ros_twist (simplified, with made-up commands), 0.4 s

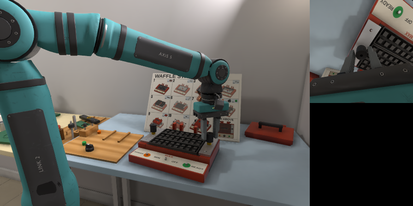R 308 -405 89, -1 0 -100, -36 93 0, 33. Camera -349 -310 368, 96 14 -24, 14 -99 -2

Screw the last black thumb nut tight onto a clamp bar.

twist: {linear: {x: 0.001, y: -0.001, z: 0.002}, angular: {x: 0.01, y: -0.01, z: 2.10}}
gripper: {position: 0.033}
